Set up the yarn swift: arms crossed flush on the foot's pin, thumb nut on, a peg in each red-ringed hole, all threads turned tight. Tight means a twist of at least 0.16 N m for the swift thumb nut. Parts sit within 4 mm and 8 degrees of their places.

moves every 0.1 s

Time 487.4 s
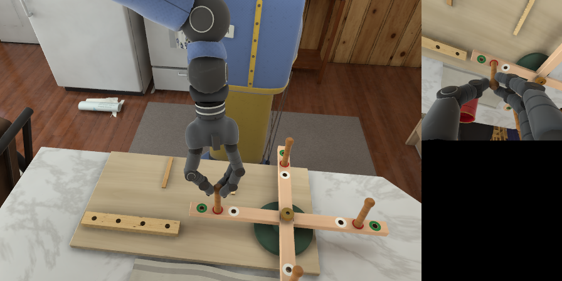C546 R502646358506595469598500519008t500484675i515515677m485515678e405531428

Rt500498500i500503500m500502500
Rt500497499i500504499m500503499
Rt500494500i500506500m500506500
Rt500492501i500507500m500508500
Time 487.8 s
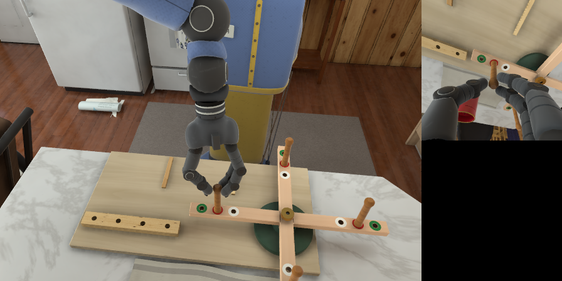C546 R502646358506595469598500519018t500479675i515521677m485520677e405530429

Ri500505501m500506501
hold
hold
Rt500499501
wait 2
R501486503t500492500i500508500m500508500
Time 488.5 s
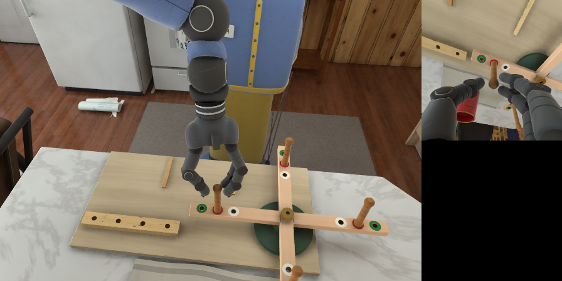C546 R502646358506595469598500519028t500474677i515524678m485525678e405530429

R501472507i500509500
R499465515t500493500m500507500e494479522
R497466524e491478525
R496467535e486479529
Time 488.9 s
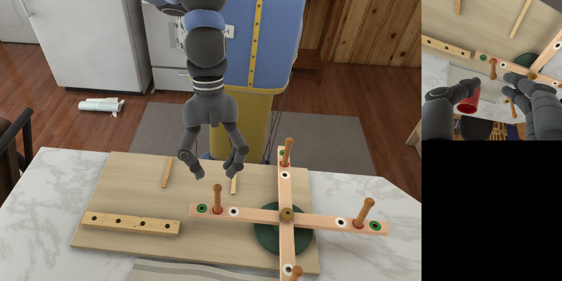C546 R501633363506595469598500519044t500466677i515533678m485533678e403523436

R494469540e483481532
R494474537e485484530
R496480529e488488524
R499490517
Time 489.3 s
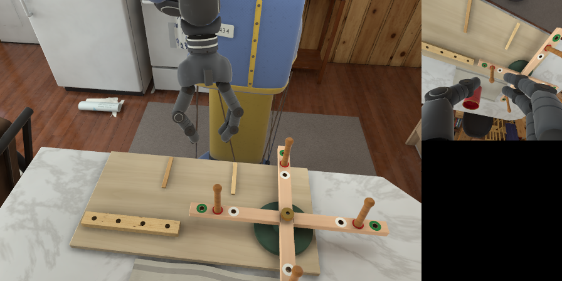C546 R499622377506595468598500519045t500466677i515533678m485533678e397516448

R501498506
hold
hold
hold
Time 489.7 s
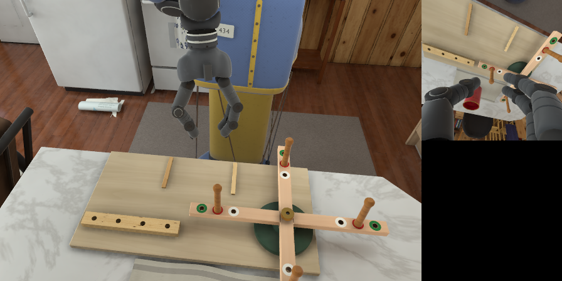C546 R498621379506595469598500519045t500466677i515533678m485533678e397516449

hold
hold
hold
hold
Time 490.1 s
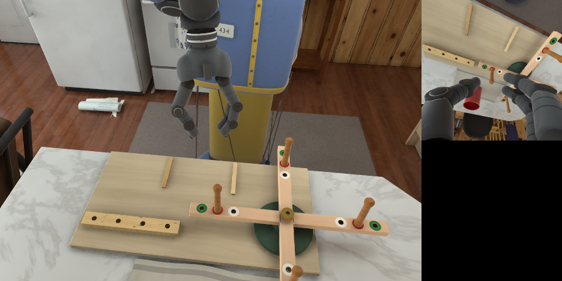C546 R498621380506595469598500519045t500466677i515533678m485533678e397516449

hold
hold
hold
hold
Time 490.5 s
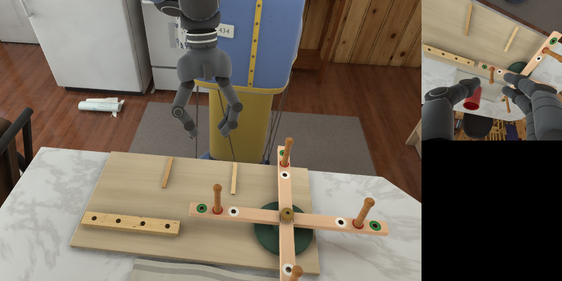C546 R498621379506595469598500519045t500466677i515533678m485533678e397516449

hold
hold
hold
hold
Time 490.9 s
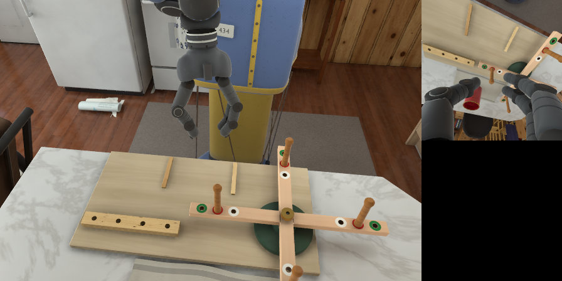C546 R498621379506595469598500519045t500466677i515533678m485533678e397516449

done
